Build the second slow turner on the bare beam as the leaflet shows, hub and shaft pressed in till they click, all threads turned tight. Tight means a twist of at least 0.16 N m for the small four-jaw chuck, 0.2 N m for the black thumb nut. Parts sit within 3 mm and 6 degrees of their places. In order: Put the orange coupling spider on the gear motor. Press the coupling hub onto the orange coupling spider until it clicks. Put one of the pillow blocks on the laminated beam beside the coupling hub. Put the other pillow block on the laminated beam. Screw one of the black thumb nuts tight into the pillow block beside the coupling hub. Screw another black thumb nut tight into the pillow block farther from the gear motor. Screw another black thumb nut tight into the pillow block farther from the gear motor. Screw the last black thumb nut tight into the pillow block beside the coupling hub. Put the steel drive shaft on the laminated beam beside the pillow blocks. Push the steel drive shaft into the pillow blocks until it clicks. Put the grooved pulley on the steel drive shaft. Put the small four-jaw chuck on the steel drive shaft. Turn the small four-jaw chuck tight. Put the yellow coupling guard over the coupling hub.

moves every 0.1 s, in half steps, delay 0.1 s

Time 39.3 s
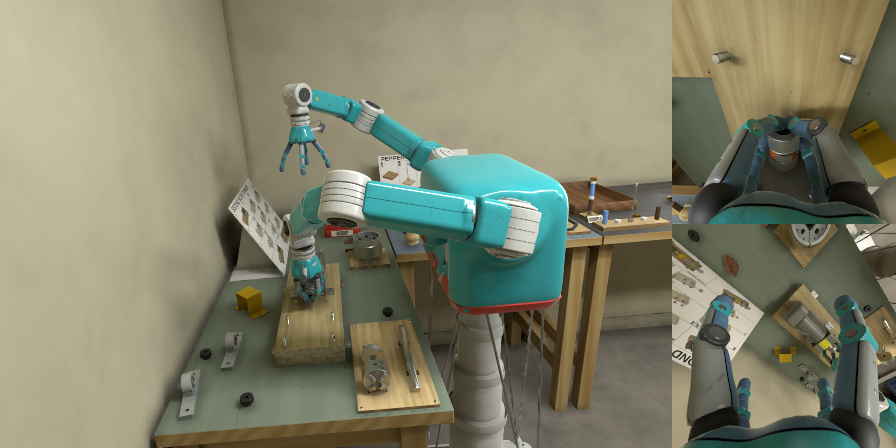C519 R470562575500600500500500400126t500427623i572500623m500572623r428500623e524533617 L470637502501600508432506427025t500508623i507500623m500470627r471500626e500552439

Lt500499500i500500499
L502496500500500500500
Li499500499
Li498500499
Li499500500
Lt500499499
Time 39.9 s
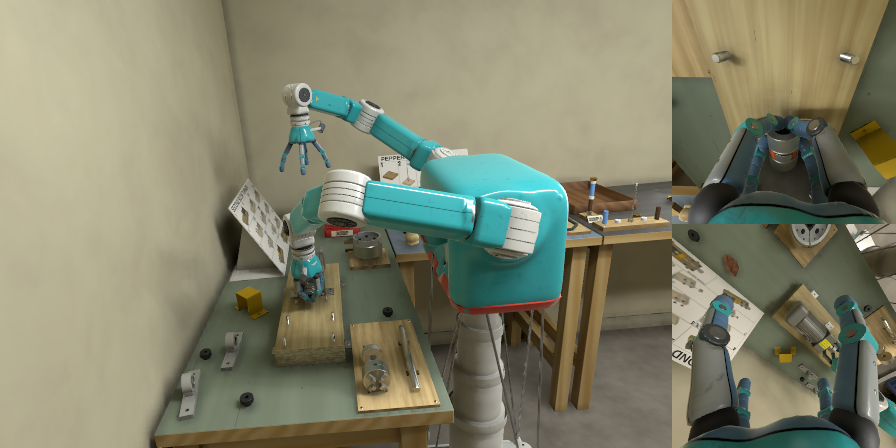C519 R470562575500600500500500400126t500427623i572500623m500572623r428500623e524533617 L470637502501600507432506427025t500508623i508500623m500470627r471500626e500552440

hold
L502496500502500502500
L502494504
L501494508
L501494510i498500499
L501494514t500499500i497500499
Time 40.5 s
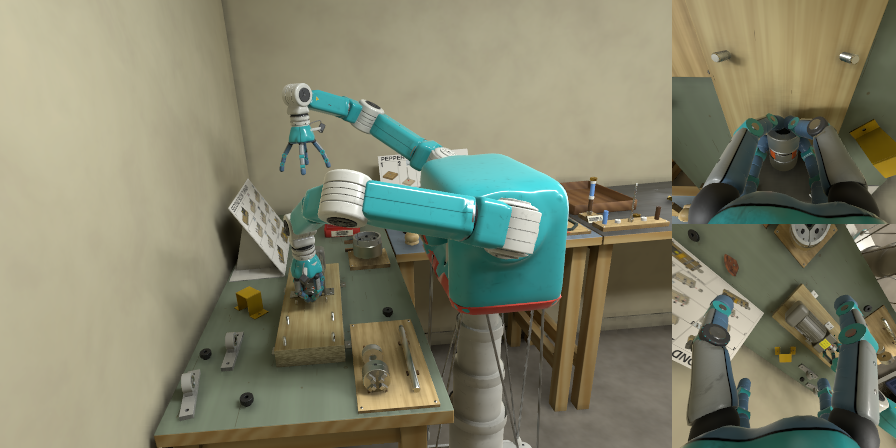C519 R470562574500600500500500400126t500427623i572500623m500572623r428500623e524533617 L470637502501600507432506427025t500509623i508500623m500470627r471500626e500552440

L500494518i496500499
L502494520i494500498
L502494524i493500497
L502494528
L501494530
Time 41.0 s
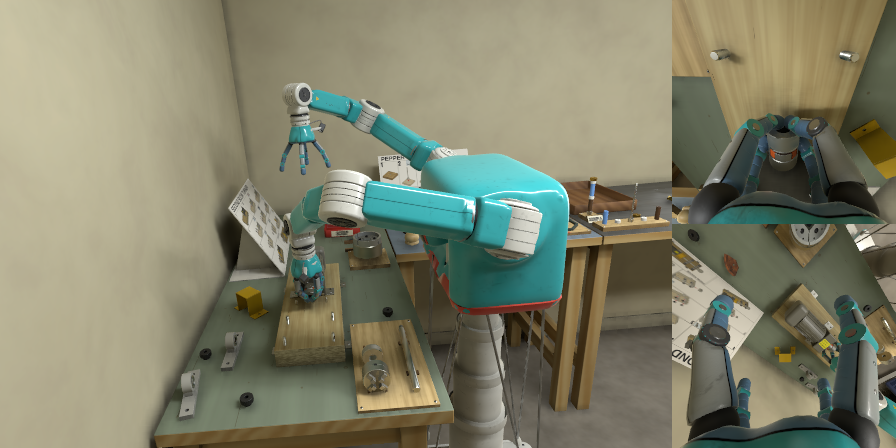C519 R470562574500600500500500400126t500427623i572500623m500572623r428500623e524533617 L470637502501600506432505427025t500509624i508500624m500470627r471500626e500553441

L501494534t500499499i498500498
L502496504502500500500i496500497
L502496504504500500500t500498498i494500496
Lt500497498i493500496
Lt500497499i492500496
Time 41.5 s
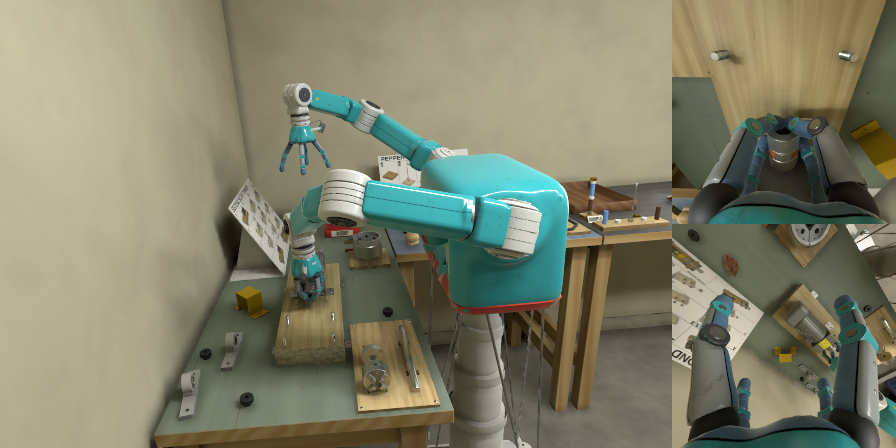C519 R470562575500600500500500400126t500427623i572500623m500572623r428500623e524533617 L470637502501600505432505427025t500509623i508500623m500470627r471500626e500552441

Lt500497500i490500496
hold
L502494504504498500500
L502494500506498501500t500501500i499500500
L502494496506498501500i498500499
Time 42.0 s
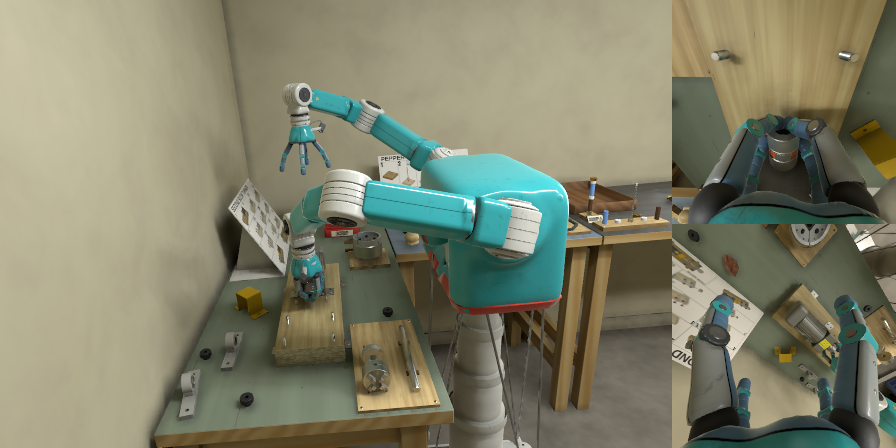C519 R470562574500600500500500400126t500427623i572500623m500572623r428500623e524533617 L470637502501600507432506427024t500508623i508500624m500470627r471500626e500552440

L503496494
L503494492i497500498
hold
Li498500499
hold
hold
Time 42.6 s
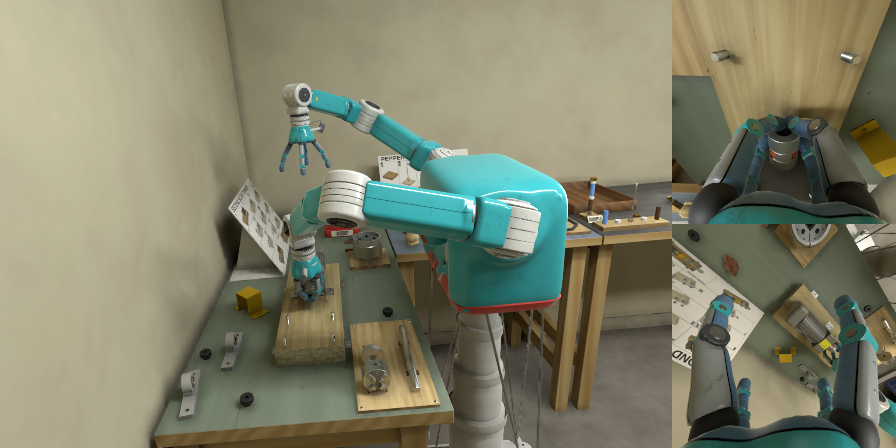C519 R470562575500600500500500400126t500427623i572500623m500572623r428500623e524533617 L470637502501600509432507427026t500509623i507500623m500470627r470500626e500552438

Lt500512500i511500500m500487500r487500500
Lt500514500m500480500r480500500
Li511500500m500479500r479500500
L502498498i510500501m500487498r488500499
Lm500499497r499500497
Li505500500r504500497
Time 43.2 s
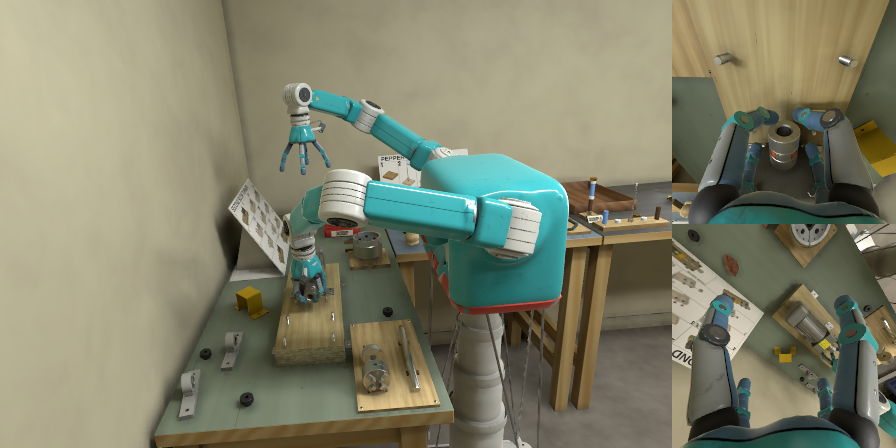C519 R470562575500600500500500400126t500427623i572500623m500572623r428500623e524533617 L470637501501600509433507427057t500522623i517500623m500451627r452500627e500552438

Lm500505498r504500498
Lr502500499
Lm500502499
L502498500
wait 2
L502478498
L502458496
